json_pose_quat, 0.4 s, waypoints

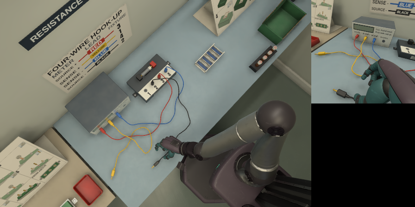R 387 222 58, 1 51 -86, 100 0 1, 23, tips 15 20 124, 15 73 125, 6 43 74, -10 40 66, -21 39 59. Base. Camera 406 242 1160, 15 -16 -98, -72 -69 0
{"arm": {"position": [0.387, 0.222, 0.058], "rotation": [0.187, -0.682, -0.681, -0.191], "gripper": 0.023, "thumb": [0.015, 0.020, 0.124], "index": [0.015, 0.073, 0.125], "middle": [0.006, 0.043, 0.074], "ring": [-0.010, 0.040, 0.066], "little": [-0.021, 0.039, 0.059]}, "base": [0.000, 0.000, 0.000]}

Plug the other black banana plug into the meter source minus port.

{"arm": {"position": [0.368, 0.242, 0.037], "rotation": [0.221, -0.676, -0.666, -0.226]}}
